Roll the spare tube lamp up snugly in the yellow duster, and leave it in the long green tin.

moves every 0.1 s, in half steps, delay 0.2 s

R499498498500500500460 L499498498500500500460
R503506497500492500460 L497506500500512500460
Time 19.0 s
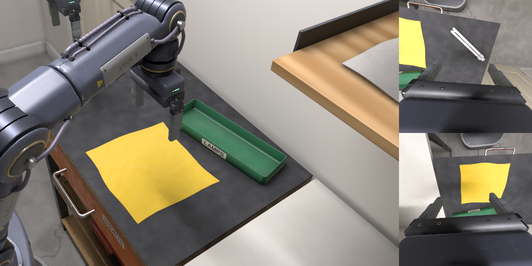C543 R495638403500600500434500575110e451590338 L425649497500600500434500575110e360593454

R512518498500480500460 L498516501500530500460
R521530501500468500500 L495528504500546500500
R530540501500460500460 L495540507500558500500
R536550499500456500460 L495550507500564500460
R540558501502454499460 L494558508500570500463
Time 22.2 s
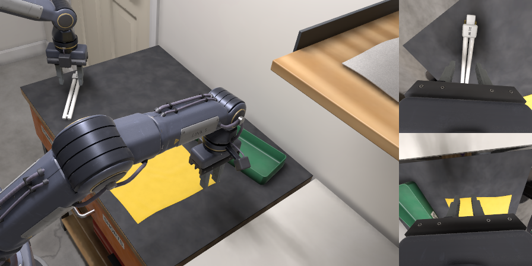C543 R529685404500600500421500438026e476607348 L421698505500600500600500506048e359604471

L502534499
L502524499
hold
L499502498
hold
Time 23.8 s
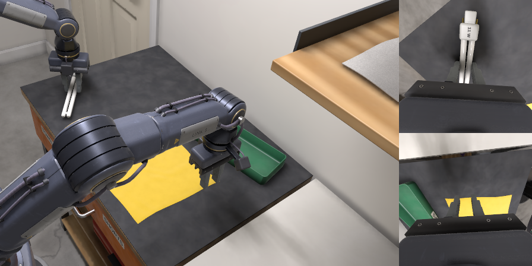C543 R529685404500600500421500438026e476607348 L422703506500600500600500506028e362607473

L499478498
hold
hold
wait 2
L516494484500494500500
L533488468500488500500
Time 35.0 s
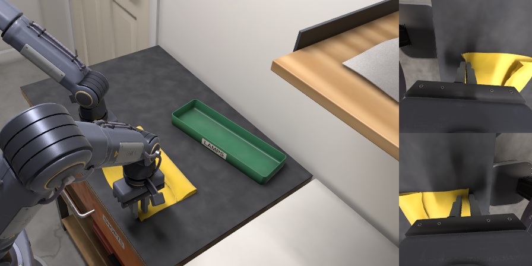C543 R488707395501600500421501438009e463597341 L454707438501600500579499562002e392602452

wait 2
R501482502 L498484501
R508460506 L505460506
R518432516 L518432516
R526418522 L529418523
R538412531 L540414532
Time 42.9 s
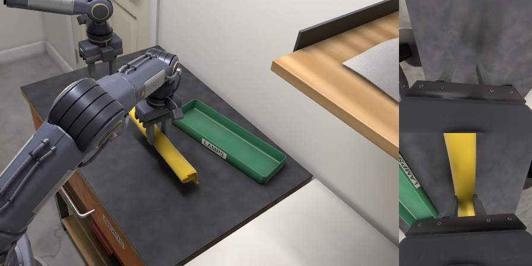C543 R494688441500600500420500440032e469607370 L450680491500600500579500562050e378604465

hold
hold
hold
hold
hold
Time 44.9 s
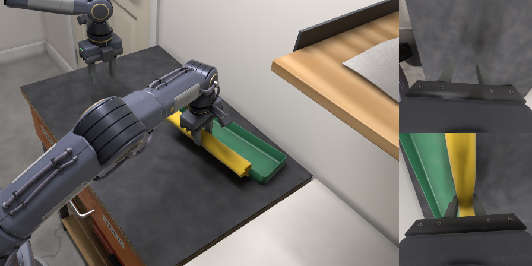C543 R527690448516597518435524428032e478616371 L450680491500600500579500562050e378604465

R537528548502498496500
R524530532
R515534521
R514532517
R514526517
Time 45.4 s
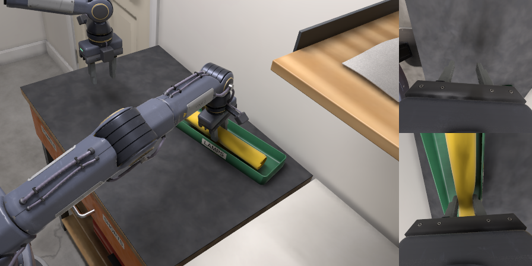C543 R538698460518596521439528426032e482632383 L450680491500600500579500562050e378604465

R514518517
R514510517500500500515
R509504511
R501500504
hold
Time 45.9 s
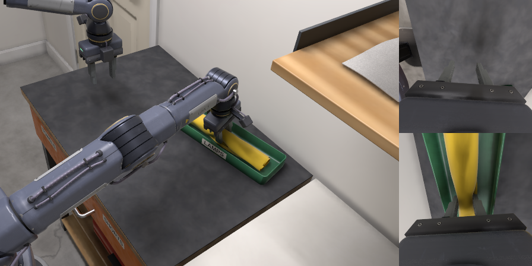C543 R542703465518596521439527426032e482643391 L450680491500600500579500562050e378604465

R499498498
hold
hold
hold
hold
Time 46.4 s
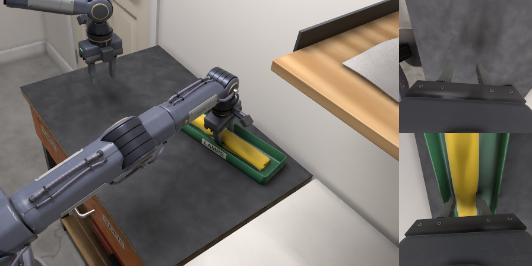C543 R542704466518596521439527426047e482645393 L450680491500600500579500562050e378604465

hold
hold
R497498497
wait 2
R494476492
R489454486
R484428477
R480420470
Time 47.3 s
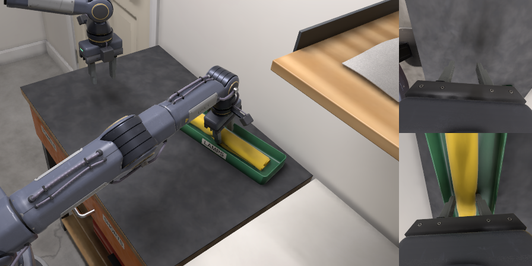C543 R542701465518596521439528426047e482644392 L450680491500600500579500562050e378604465

R478418451
R474428434
R474440415
R473450414
R476456414
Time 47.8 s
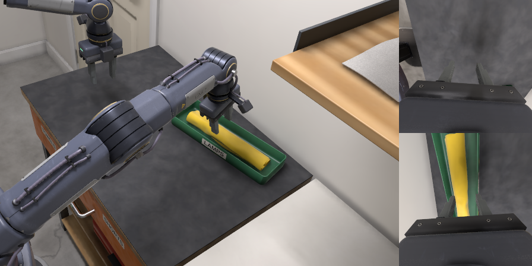C543 R537682453518596521439528426047e480624379 L450680491500600500579500562050e378604465

R477460425
R483468442
R486478457
R491488476
hold
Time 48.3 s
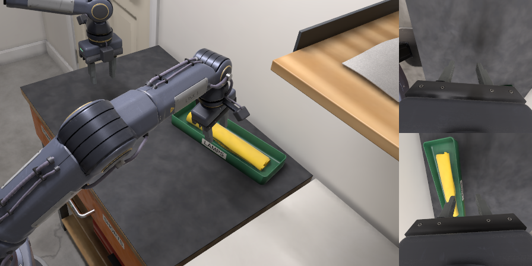C543 R532672435518596521439528426047e476608359 L450680491500600500579500562050e378604465

hold
hold
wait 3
R500498500
hold
hold
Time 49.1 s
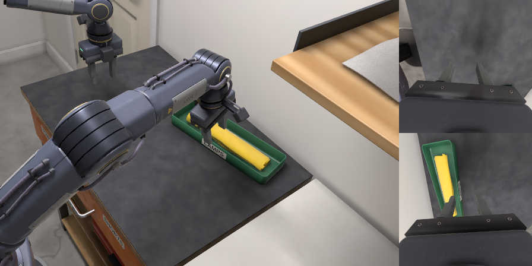C543 R531671433518596521439527426047e475607357 L450680491500600500579500562050e378604465

hold
hold
hold
hold
hold
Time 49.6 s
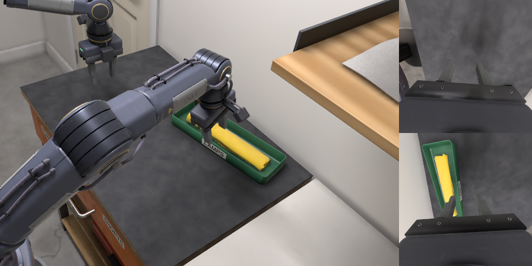C543 R531671433518596521439527426047e475607357 L450680491500600500579500562050e378604465

hold
hold
hold
hold
hold
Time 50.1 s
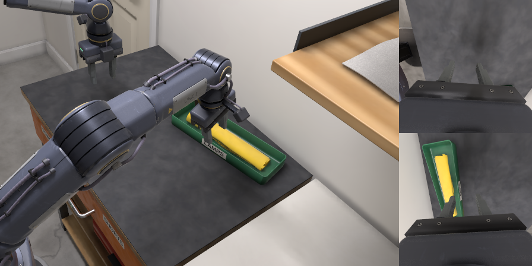C543 R531671433518596521439527426047e475607357 L450680491500600500579500562050e378604465

done
